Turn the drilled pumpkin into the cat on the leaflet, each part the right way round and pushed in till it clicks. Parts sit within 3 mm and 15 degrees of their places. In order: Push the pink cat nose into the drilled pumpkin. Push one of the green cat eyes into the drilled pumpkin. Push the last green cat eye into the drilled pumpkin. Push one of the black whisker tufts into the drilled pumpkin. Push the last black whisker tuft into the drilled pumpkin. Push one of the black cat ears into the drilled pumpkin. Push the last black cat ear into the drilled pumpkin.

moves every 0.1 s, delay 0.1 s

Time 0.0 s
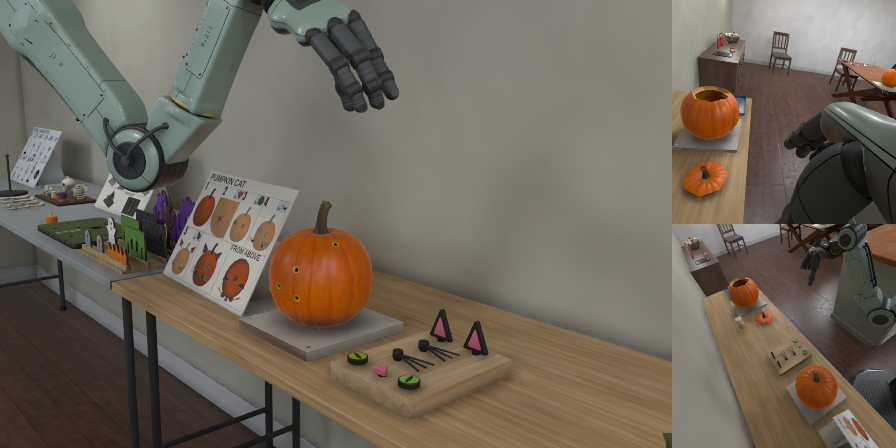C511 R510499474543590503530489405115t519487648i527625649m505626650r484626645e427524515

hold
Rm500498500
Ri497500500m500477498r500488501
Ri495500500m501448482r500451492
Ri494500499m502437455r502431465
Ri495500499m502457451r503444438
Rm502483467r504476447
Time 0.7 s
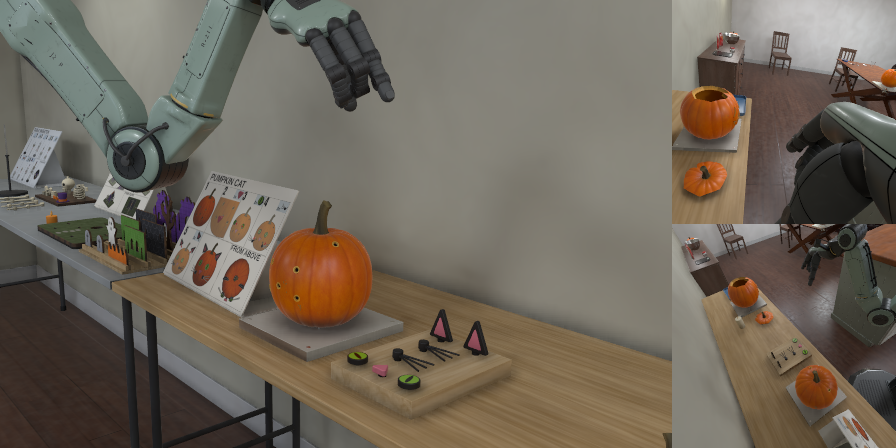C511 R510499474543590503530489405085t519487647i521622650m506561616r484560621e427524515

hold
Rm500499492
hold
B496500500
B484500500
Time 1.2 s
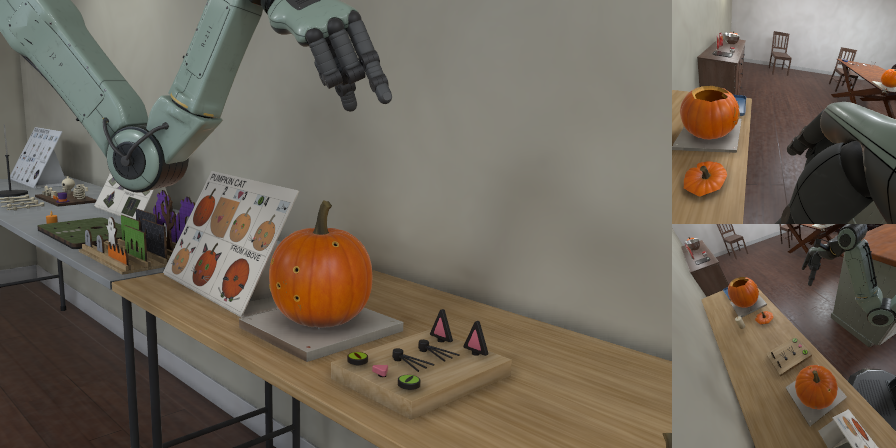C511 R510499474543590503530489405080t520487647i520620650m508553590r487549580e427524515

B470500500
B460500500
B455500500
B456500499
B463500499
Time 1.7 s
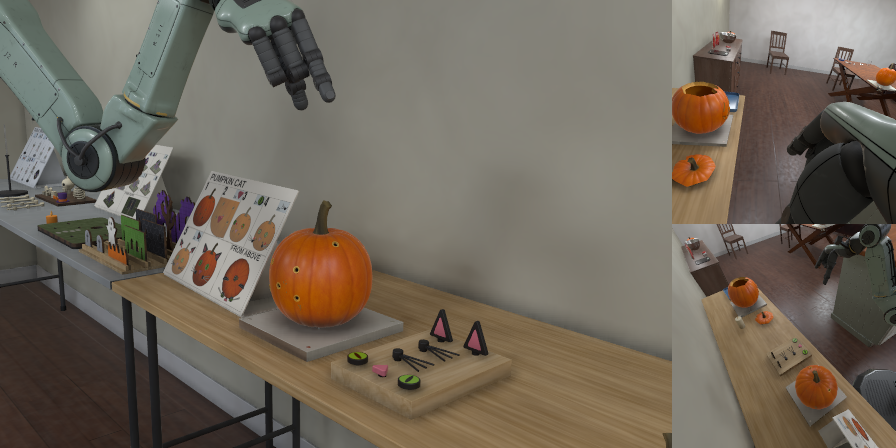C511 R490499472544590503530489405080t520487647i520620650m508553590r487549580e411524514

B475500500
B489500500
hold
hold
hold
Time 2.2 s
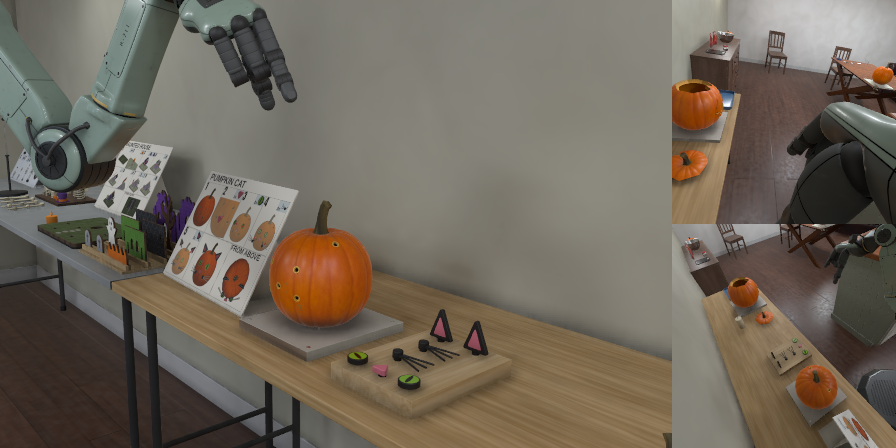C511 R482499471544590503530489405080t520487647i520620650m508553590r487549580e399524513

hold
hold
R505506507502501500500t500503501i500498500
R513514515503502501500t500507501i500495500
R519522523504504501500t500509501i500493499
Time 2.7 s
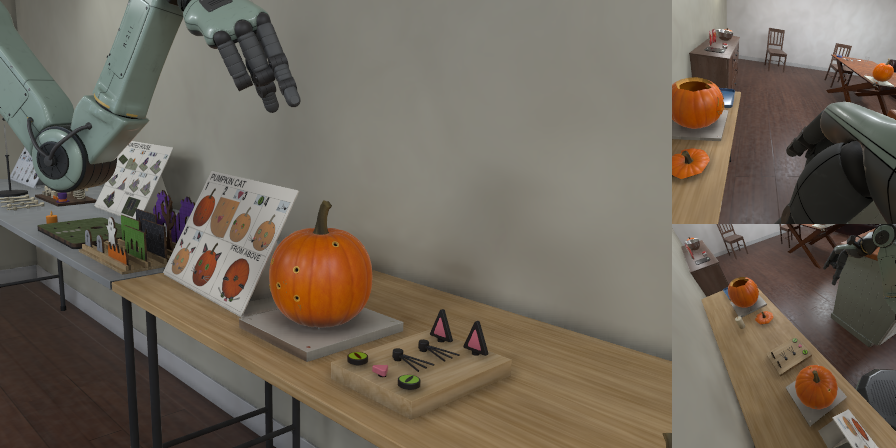C511 R484501473543590504529491405076t520489648i520616651m508553590r487549580e400524513

R522526530506505500500t500510500i500496498
R523528535506505499500t500510500i500497498
R524528537505506498500t500510500i500496499
R526530537504506496500t500510500i500493500
R526530537502506495500t500511500i500491500
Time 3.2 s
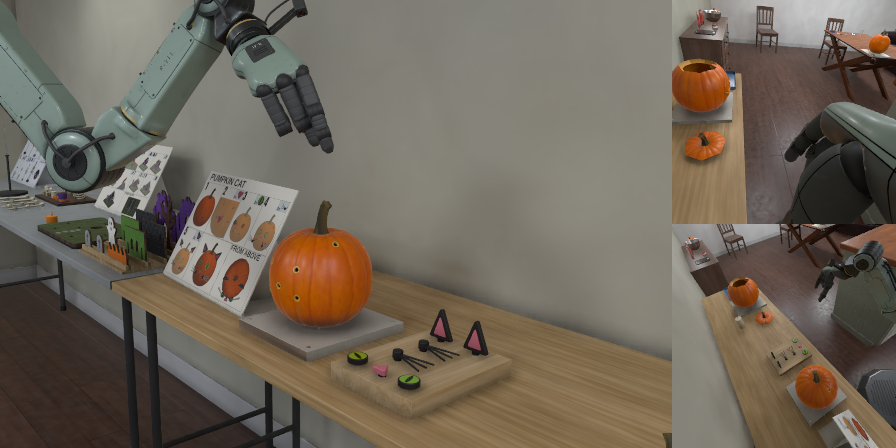C511 R496516491545589508519500402055t520505649i520607650m508553590r487549580e400526524

R525529537501505494500t500511500i500490500
R524527536500504494500t500510500i500489500
R519522529500503495500t500501500i500496500r500500499
R513516521499501495500t500510499i501488499m500500497r500500497
R507509510t499500500i500498500m501500500r499500500
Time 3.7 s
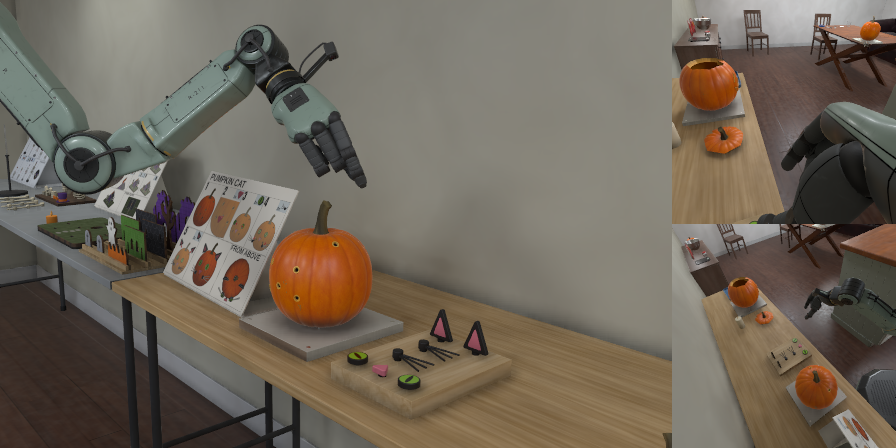C511 R509530509554584505511500401036t520518649i520593650m508552590r487549580e398528534

R502503502500500499500t500502500m500500501r500500501
R500499500i499503500
Rt500501500
hold
hold
R500501500
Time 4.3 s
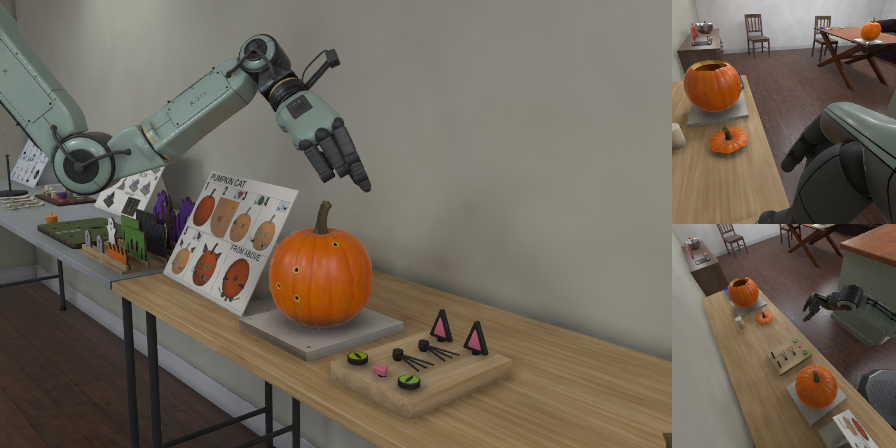C511 R510531511555583505511499401031t519521649i520591650m508552590r487549580e397529536

R500504499e500504500
R499509500e500509500
R500513500e500514500
R500517500e501518500
R500521500e500521500
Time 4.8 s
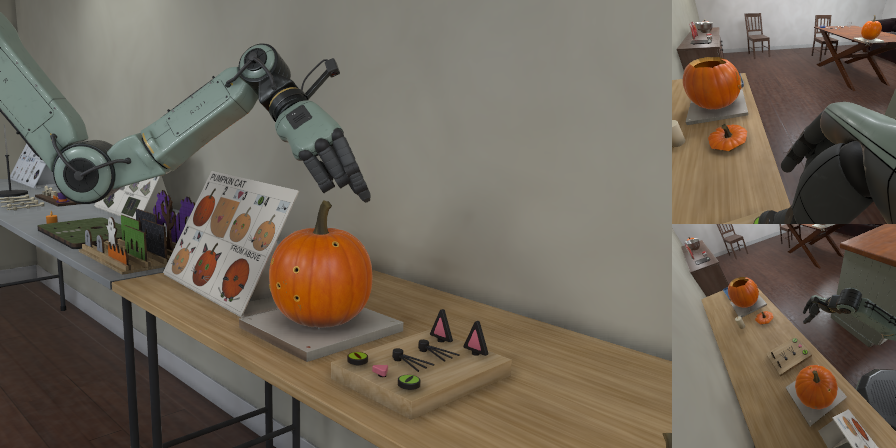C511 R510536511555583505511499401031t519521649i520591650m508552590r487549580e397533536

R500525500e498522500
R500525500e498521500
R500522500e499520500
R500520500e500520500
R500520500e500520500
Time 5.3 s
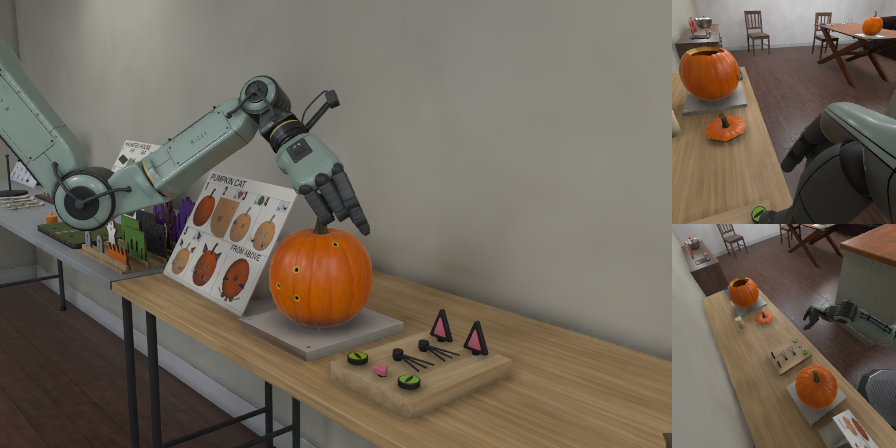C511 R510549511555583505511499401031t519521649i520591650m508552590r487549580e396544536

R500518500e500520500
R500519500e500520500
R500519500e500520500
R500520500e500520500
R500520500e500520500
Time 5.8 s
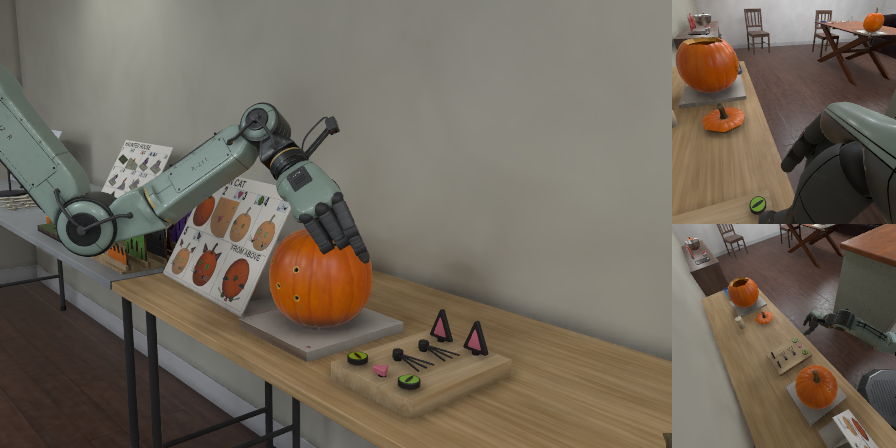C511 R510560511555583505511499401031t519521649i520591650m508552590r487549580e396555536

R500519500e500520500
R500520500e500520500
R500519500e500520500
R500520500e500520500
R500519500e500520500
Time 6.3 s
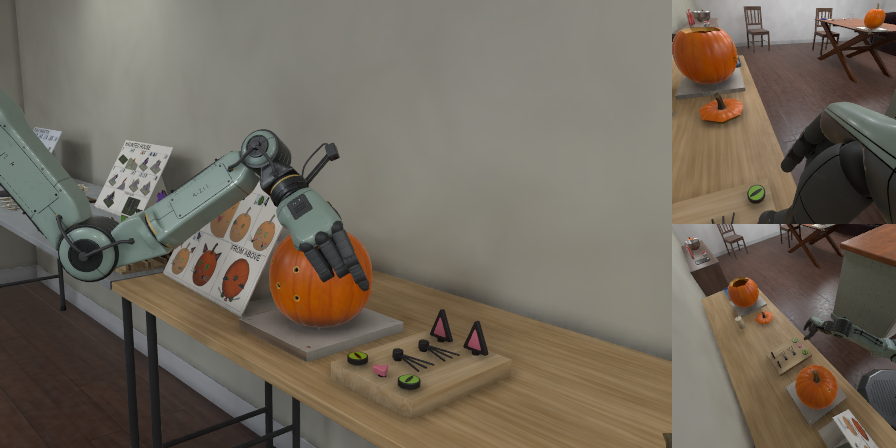C511 R510571511555583505511499401031t519521649i520591650m508552590r487549580e396566536

R500519500e500520500
R500519500e500520500
R500521500e500520500
R499520500e500520500
R499519500e500520500
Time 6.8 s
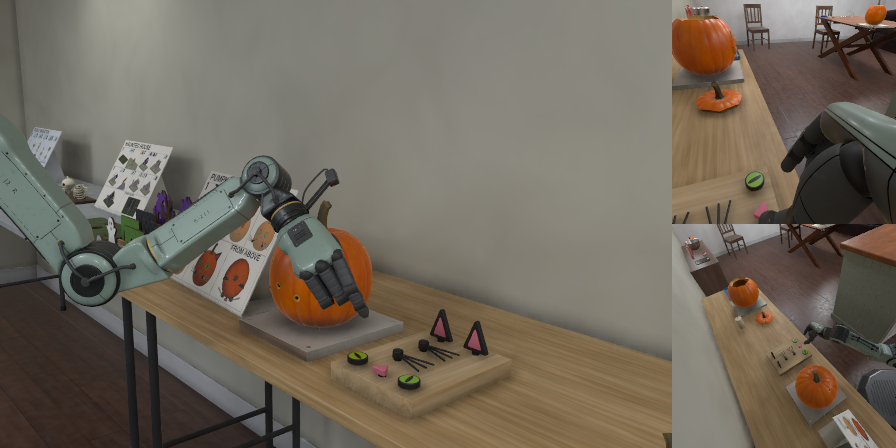C511 R510582511555583505511499401031t519521649i520591650m508552590r487549580e396577536

R500519500e500520500
R500520500e500520500
R500519500e501520500
R500517500e502519500
R500512500e503516500
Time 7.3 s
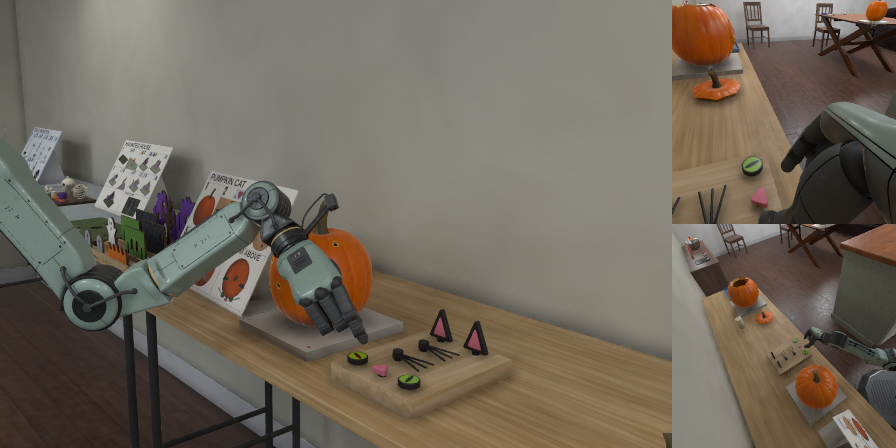C511 R510593511555583505511499401031t519521649i520591650m508552590r487549580e396588536

R500507500e502510500
hold
hold
hold
hold
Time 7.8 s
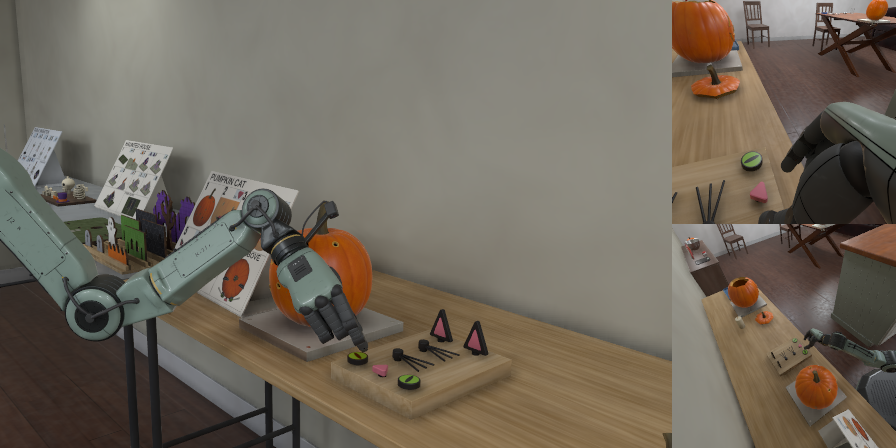C511 R510595511555583505511499401031t519521649i520591650m508552590r487549580e397593536

R505506497t500502500i500499500
R511510494501500500500t500505500i500496500
R513512493501501500500t500505500
R512512493t500504500i500496500
R511515495t500503500i500497500
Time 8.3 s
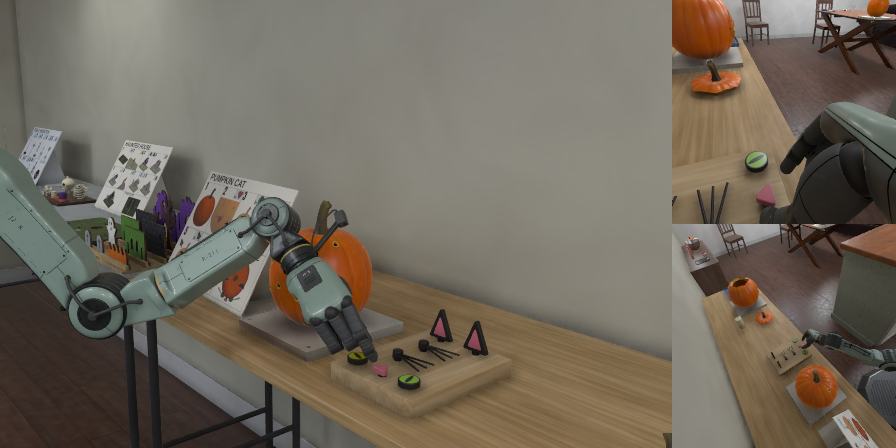C511 R514599509555583505510500401025t520526649i520588650m508552590r487549580e399592535

R510516497t500499500i500501500
R508516499t500507498i500494499m500500499r500500499
R506513500t500501500i499500500m501500500r499500500
R503508500m501500500
R501502500t500508499i501493499m500500498r500500498
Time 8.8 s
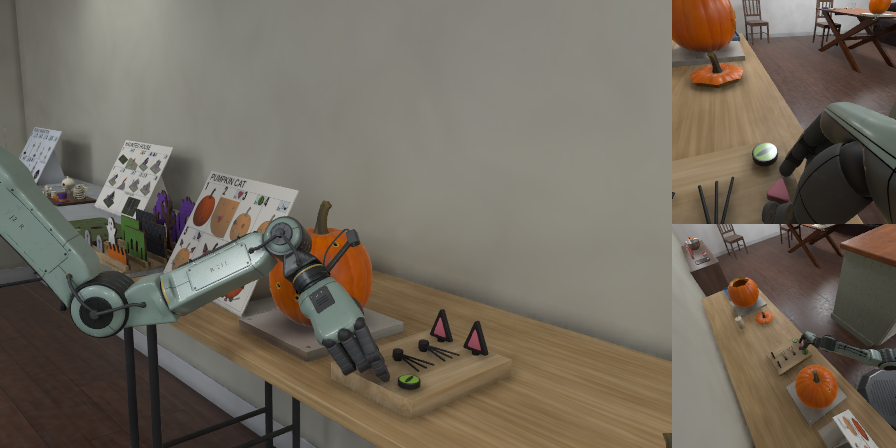C511 R519607508555583505510500400020t520530648i520585649m508552589r486549579e400591534

Rt501517496i502483496m500499496r500500496
Rt502518495i503482496
Rt500490502i499506502m500500503r500500502
Rt499493502i499506502
Rt499499501i499501501m499501501r500500501
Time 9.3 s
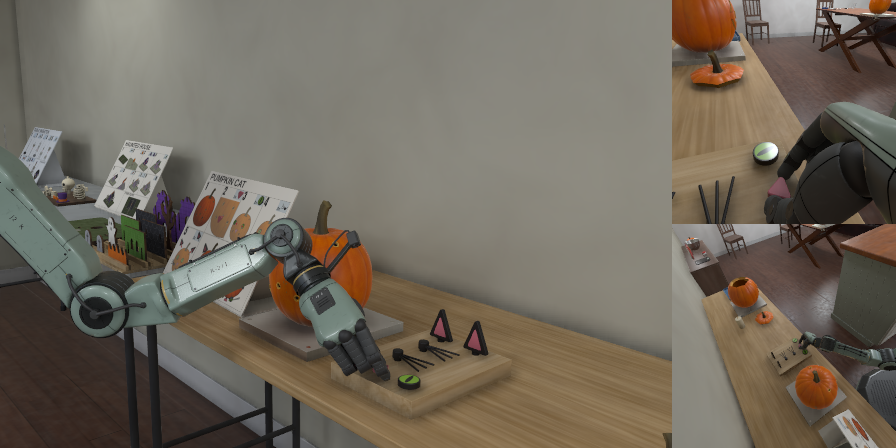C511 R519607507555583505510500400012t520534648i521580649m508551588r486549578e400591534

Rt500509498i501492498m500500496r500500496
Rt500511498i501490498
Ri501492498m500500496r500500497
Rt500503500i500497500m500500496r500500497
R500499500m500500496r500501497
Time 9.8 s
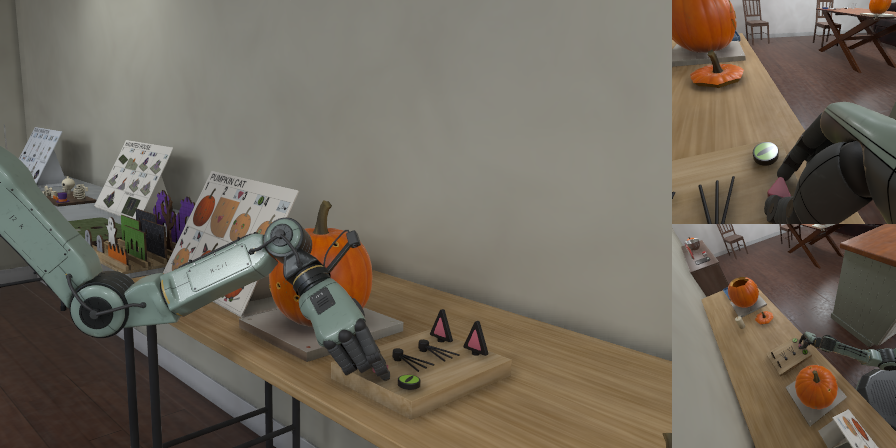C511 R519607508555583505510500400008t520538648i521577649m508552584r486549574e400591534

R500496500t500505499i501495499m500500496r500501497
R500491500t500506499i501494499m500500496r500501497
R500484500r500501497
R501480500t501506499i501494499m500501498r500501497
R506481500498497498500t501507498i501493498m500501498r500501498
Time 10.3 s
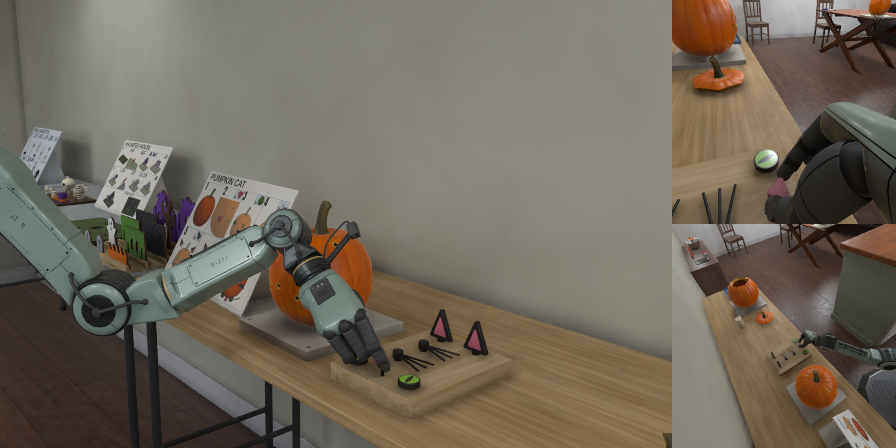C511 R519602507555583505510500400008t519538648i521578650m508552578r486550569e401590534

R511484499495494495500m500501498r500501499
R516488497492492492500t501508498i501492498m500501499
R518493496489490490500
R518496496488490490500t501509498i501491498
R517497497488490490500
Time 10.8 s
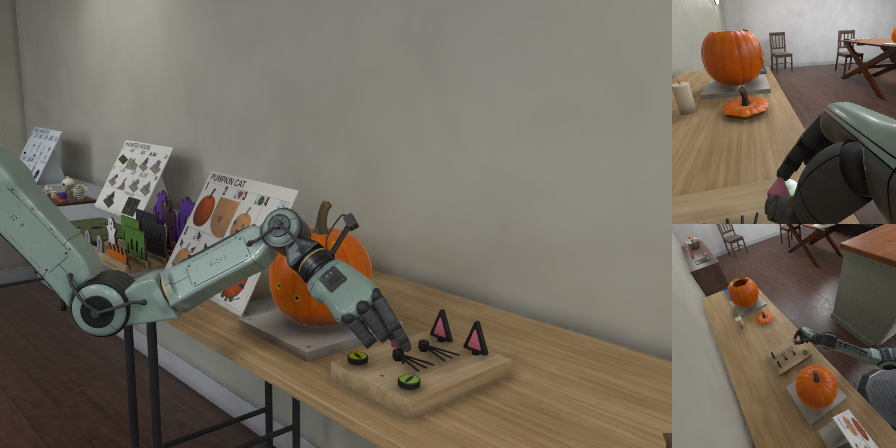C511 R527595506564576503523484404008t520538648i521577650m508554576r486551568e401590534

R515498498488489489500
R513498498488489489500
R511498499489489489500
R509499501488489489500
R506499502488489489500
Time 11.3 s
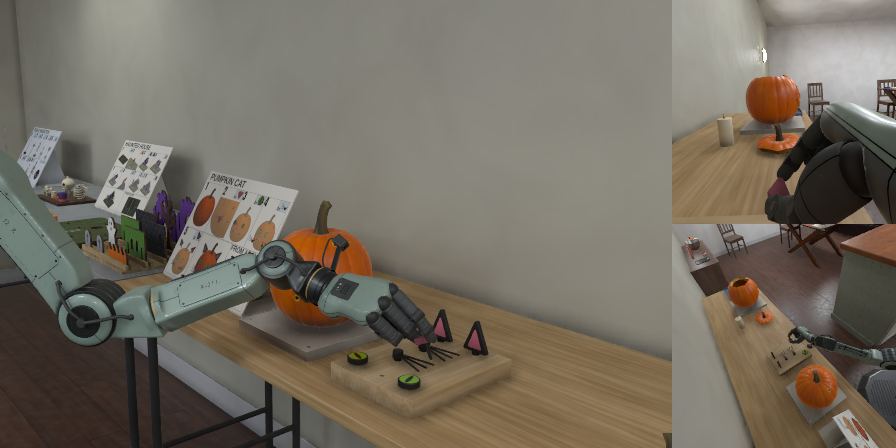C511 R536593506577563502536459416008t520538648i521577650m508554576r486551568e396594532

R503499502488488490500
R501499503488488490500
R499500505489489490500
R497499506489488490500
R494500507489488490500
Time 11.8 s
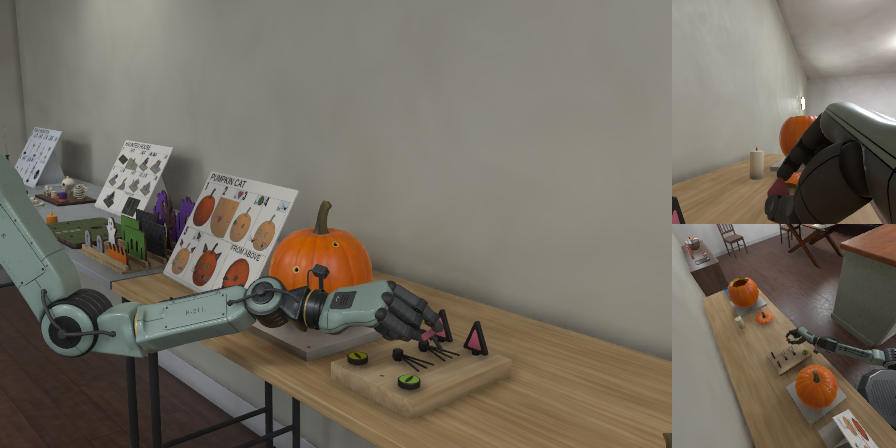C511 R537591508587549507542434437008t520538648i521577650m508554576r486551568e390598529

R491500507489488490500
R490500508489488490500
R487500508489488490500
R485500509489488490500
R482501510489488491500
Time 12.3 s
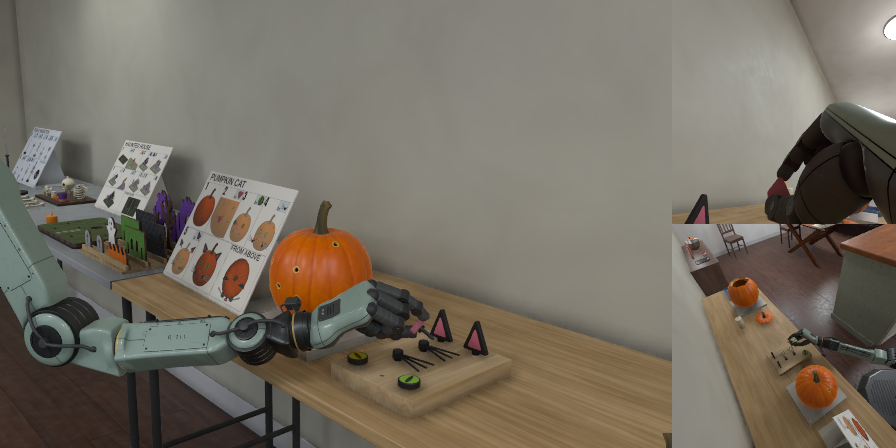C511 R532591513592535518539416463008t520538648i521577650m508554576r486551568e384601526

R480501510489487491500
R478501510489487491500
R476502511490487491500
R475501511490487491500
R474500511489487491500
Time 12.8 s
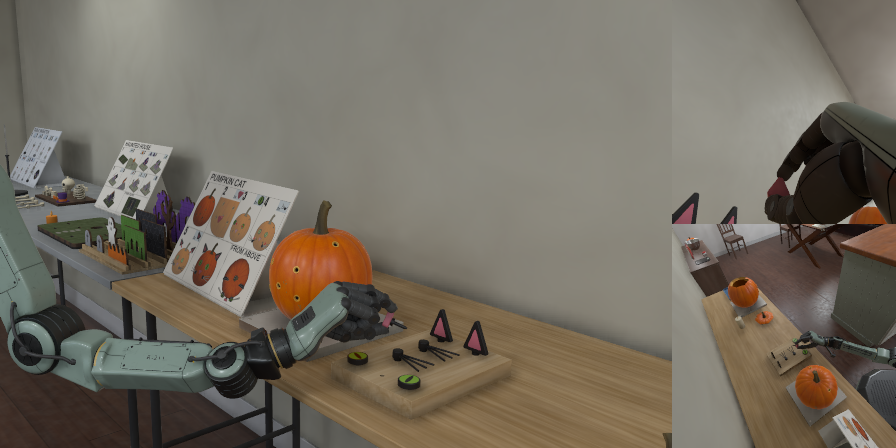C511 R519591520591524533529405490008t520538648i521577650m508554576r486551568e378603523

R472501512489487491500
R471501511490487491500
R471500511490486491500
R470500512489486491500
R470500512489487492500
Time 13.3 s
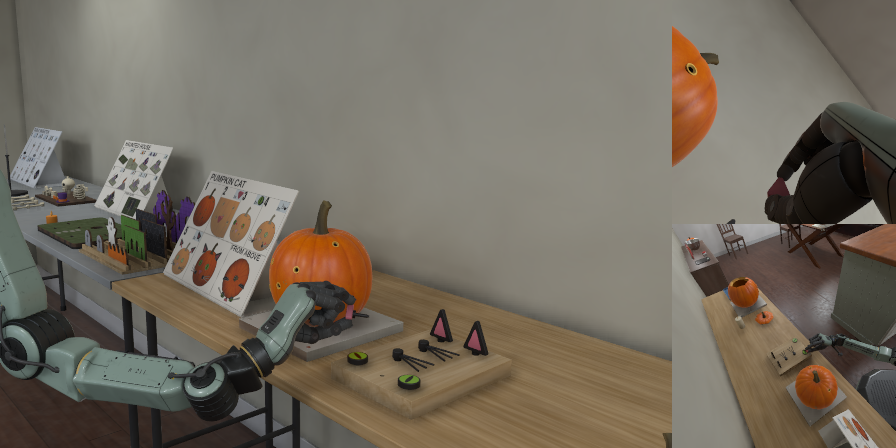C511 R503591527585517550511402515008t520538648i521577650m508554576r486551568e374604520

R471500512489487492500
R472499512488486493500
R473499513488486493500
R474499513488486493500
R475498514488486494500
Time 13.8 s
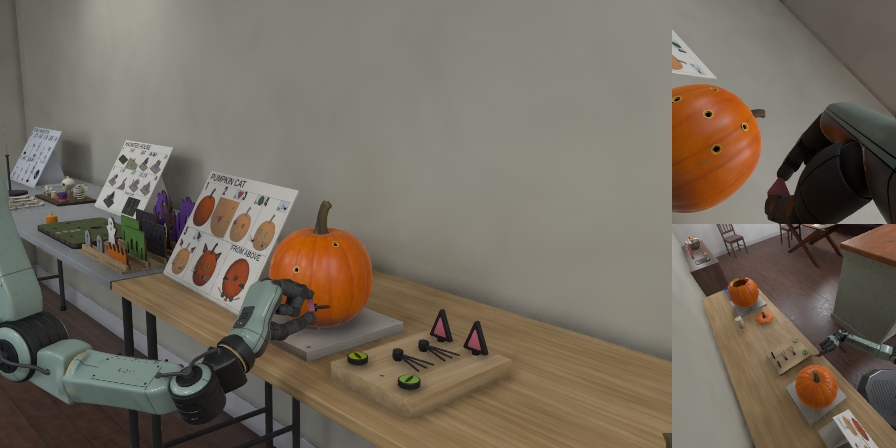C511 R486591534574518565491407536008t520538648i521577650m508554576r486551568e373604518

R477497515487487494500
R478498515487487494500
R480497516487486495500t502509498
R482497517487486495500
R484497518486487495500
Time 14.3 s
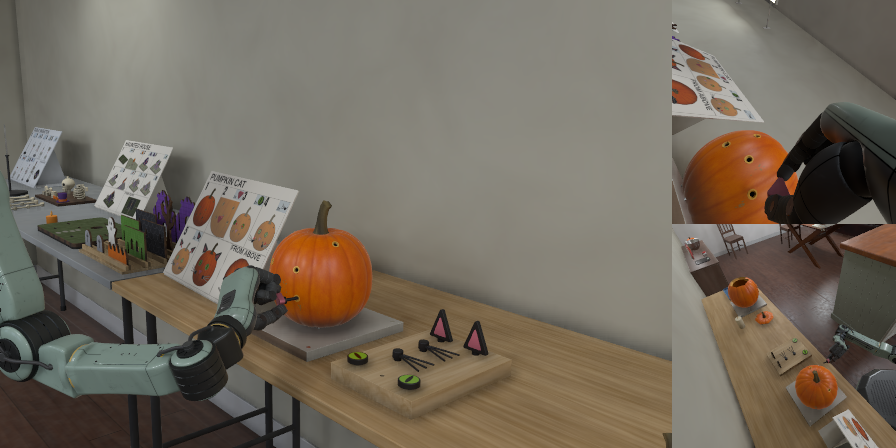C511 R473591543559528576470420553008t520538648i521577650m508554576r486551568e374604517

R484496519486488495500
R486495519487488496500
R488496519487488496500
R491496516489490497500
R493497513492493498500
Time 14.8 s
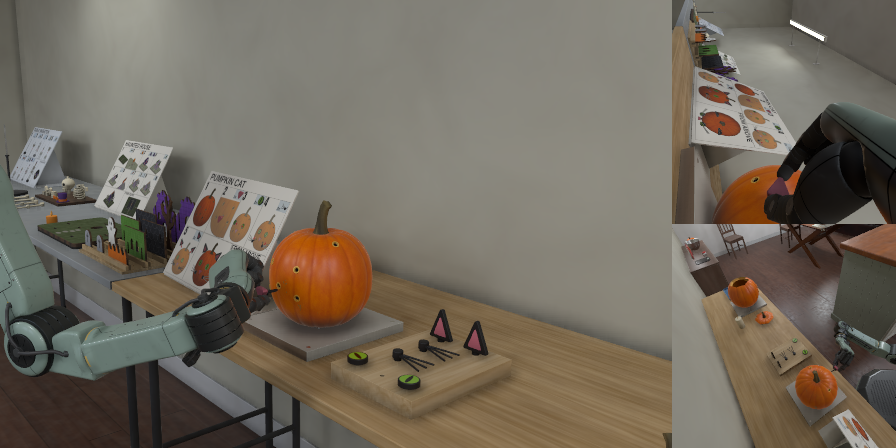C511 R464590553545543578451439562008t520538648i521577650m508554576r486551568e379602518

R496498507
R499499502499499499500
hold
hold
hold
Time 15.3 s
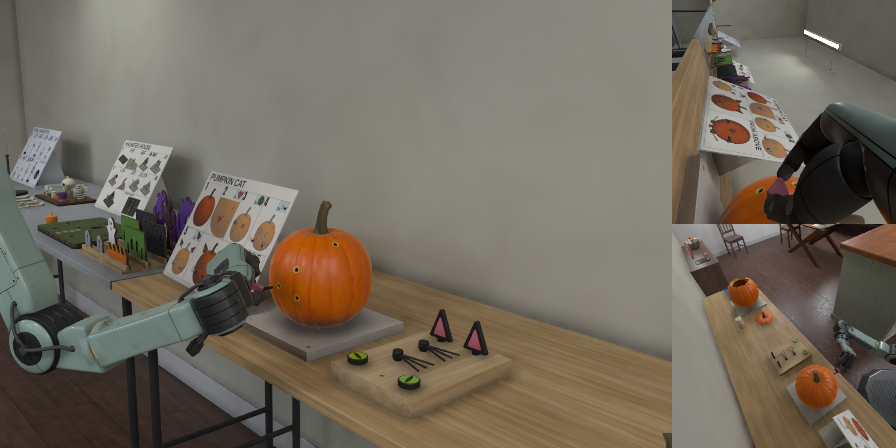C511 R463590555543546578447443563008t520538648i521577650m508554576r486551568e381601519

R502499501501500501500
R505498501501500503500
R506498501501500503500
R505499502
R505500503
R505500503
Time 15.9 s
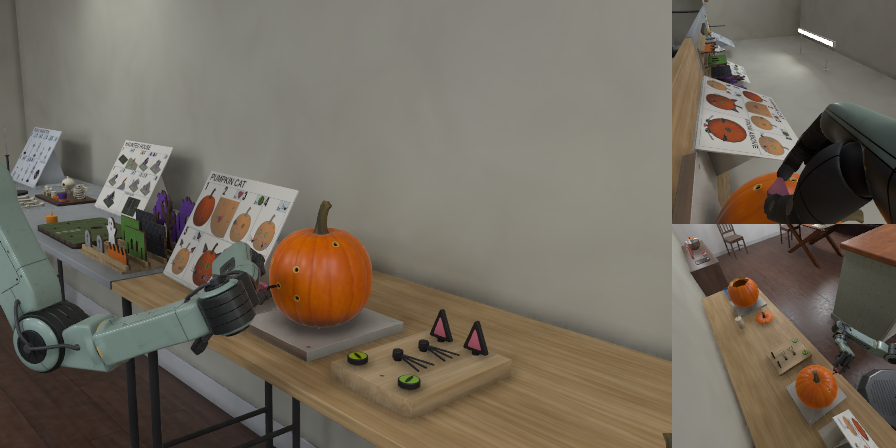C511 R465589556541546579449440562008t520538648i521577650m508554576r486551568e383600519

R504500503
R504500503
R504500504
R504500504
R504500504
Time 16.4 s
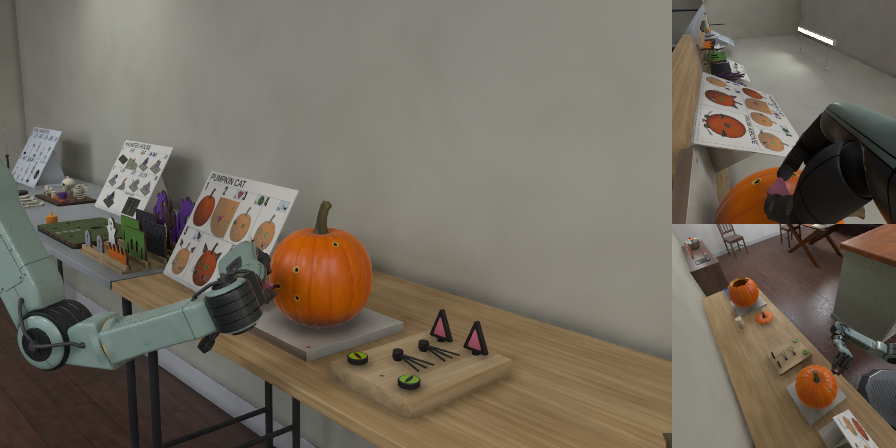C511 R467589558541546579449440562008t520538648i521577650m508554576r486551568e384599519

R504500503
R504500503
R505499504
R505499504
R504500503
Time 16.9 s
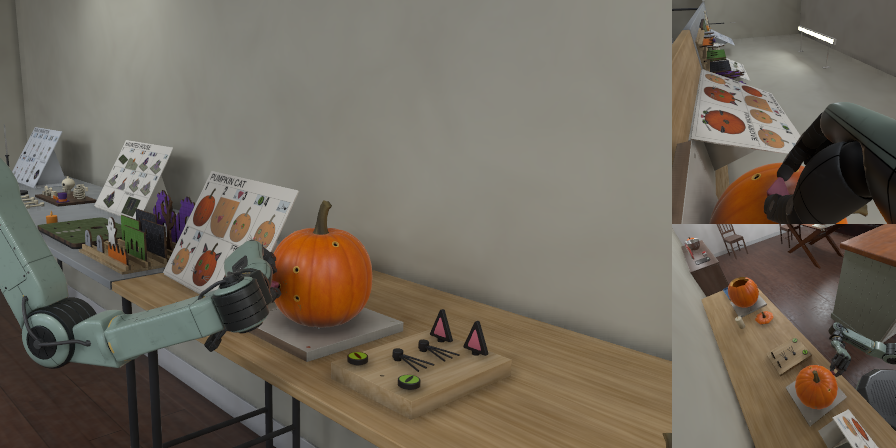C511 R470589560541546579449440562008t521538648i521577650m508554576r486551568e386599520

R501500501
R499500500
R499500500t499509497
Rt499506498i501495499
Rt498503499i500497499m500500501r500500501
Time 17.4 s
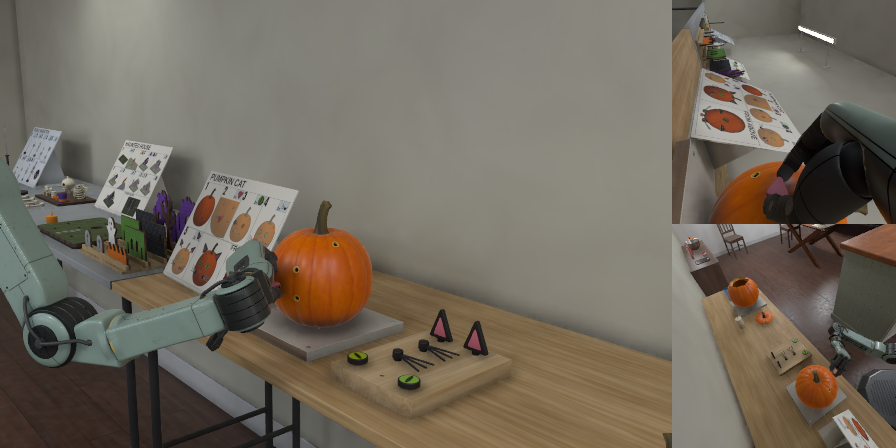C511 R470589560541546579449440562008t521538648i521577650m508554576r486551568e386598520

Rt499504499m500500503r500499502
Rt499503499i500498499m500500502
Rt500501500i500499500m500500499r500500499
Rt501500500i500500501
Ri500501500
Rt500499500
Ri500501500
Rt500497500i500503500
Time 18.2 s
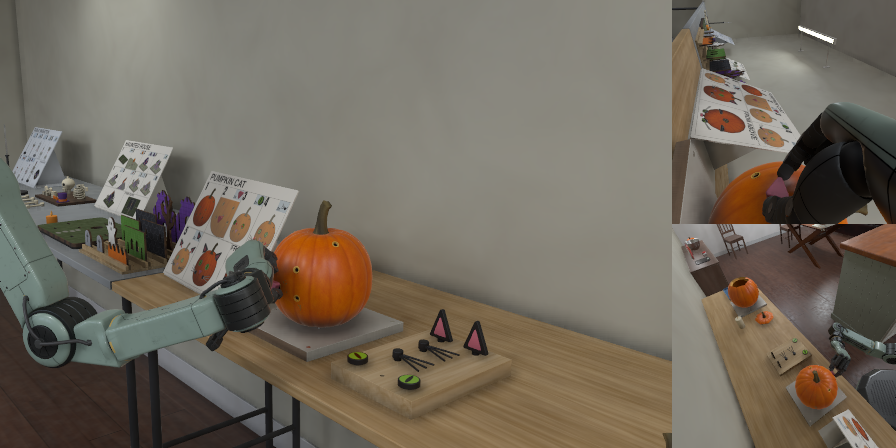C511 R470589560541546579449441562012t521535649i520579650m508554576r486551568e386598520

Rt499494500i499505500m500499504r500499503
Rt499494500m500500507r500499506
Rm500500507r500497508
Rr500499507
R497499497m499500503r500499505
R494498494m499500503r500500503
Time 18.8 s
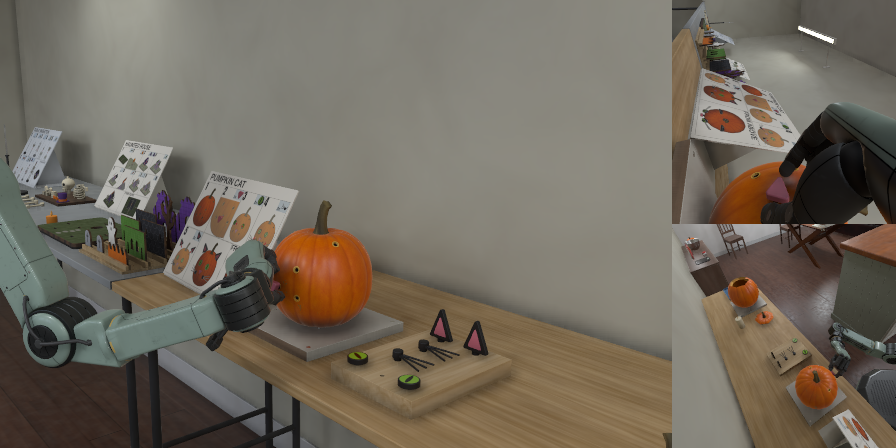C511 R470589560541546579449441562020t520529649i520584650m508553584r486548576e386598520

R491496489
R490496485m500500503
R495498481497503499500r500500501
R504501477494506498500m500500503
R512504472490509496500
